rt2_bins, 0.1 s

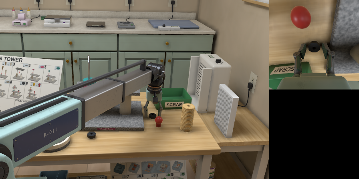R 773 -512 738, 0 0 -100, 7 100 0, 52. Base. Camera -460 -279 1405, 91 -10 -39, -10 -99 3

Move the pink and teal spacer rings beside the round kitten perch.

0 128 128 139 128 128 128 116 128 128 128
